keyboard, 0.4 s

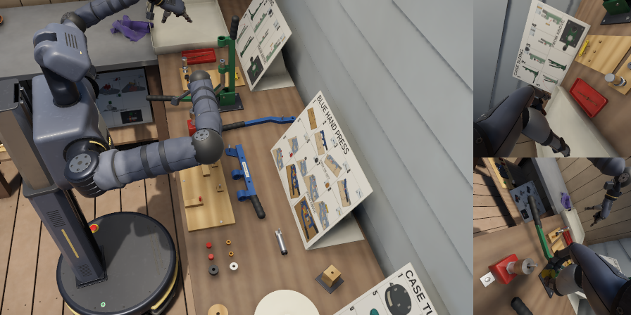R -114 1048 1192, 31 93 19, -51 0 86, 11, tips 16 33 124, 24 60 125, 6 59 126, -10 40 62, -21 40 56. L -242 978 1622, -2 90 45, -100 0 -5, 70, tips 15 12 123, 16 -102 125, 6 -43 75, -10 -40 66, -22 -39 59. Base. Camera 1172, 1 75 66, 100 -1 0

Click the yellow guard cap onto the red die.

R> a29 r34 s30 k1 e4 j2 x11 thumb 0 4 -2 index 0 -1 0 middle 0 -2 -2 ring 0 0 -2 little -1 0 -2
